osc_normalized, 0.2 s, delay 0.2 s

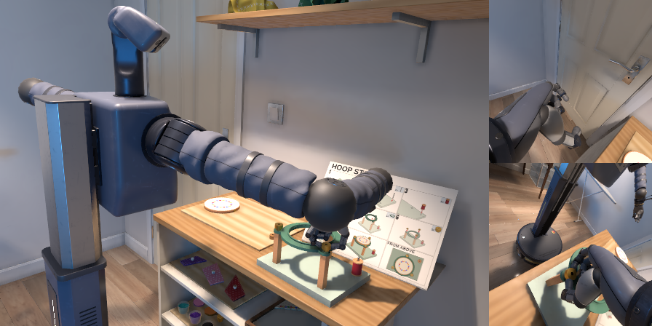R 404 -380 133, 0 0 -100, -53 85 0, 11, tips 17 28 106, 18 64 107, 6 43 73, -10 40 65, -21 39 59. L 379 491 212, 68 -18 -71, -26 -97 0, 39, tips 15 -10 115, 15 -84 116, 6 -43 74, -10 -40 66, -21 -39 60. Base. Camera -348 -893 600, 64 72 -26, 76 -65 4

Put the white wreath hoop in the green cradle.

[-0.002, -0.006, -0.002, -0.004, 0.006, -0.637, 1.00, 0.004, 0.009, 0.001, 0.001, -0.012, 0.002, 0.000, 0.000, -0.008, 0.000, 0.000, -0.007, 0.000, 0.000, 0.000, 0.000, 0.000, 0.000, 0.000, 0.000, 0.000, 0.19, 0.000, 0.000, 0.000, 0.000, 0.000, 0.000, 0.000, 0.000, 0.000, 0.000, 0.000, 0.000, 0.000, 0.000, 0.000, 0.000, 0.000, 0.000]
